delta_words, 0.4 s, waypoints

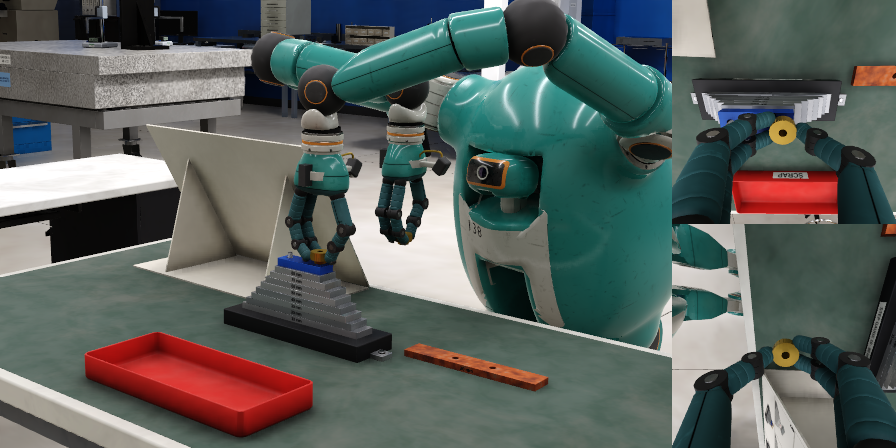R 114 371 1651, 1 100 1, -61 1 -80, 18, tips 0 -18 145, 12 17 146, -12 17 146. L -18 363 1479, -1 100 0, 73 0 -68, 20, tips 0 19 145, 12 -17 146, -12 -18 146. Base. Camera 499, 0 21 98, 100 -1 0

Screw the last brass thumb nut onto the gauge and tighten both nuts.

R away 1 tipaway 0 close 15t500508497i500494498m500495498 L left 1 away 1 cw 42 close 18t500477490i500516494m500518494 B500500500
